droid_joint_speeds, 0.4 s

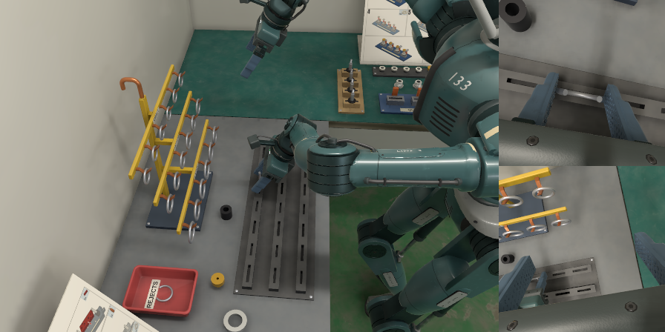R joints 120 52 -111 111 -98 72 -116, 524 -234 296, 50 -3 -87, -7 -100 -1, 110. L joints 88 1 -119 86 -124 61 -81, 503 -53 45, 50 -4 -87, -7 -100 1, 51. Torso joints 413. Base. Camera 459 794 969, 5 -70 -72, -100 -4 -4

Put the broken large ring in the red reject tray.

[0.00, -0.01, 0.00, 0.00, 0.00, 0.00, 0.00, 0.00, 0.31, 0.32, 0.12, 0.34, 0.20, 0.08, -0.16, 0.59, 0.000, 0.000, 0.000, 0.000]
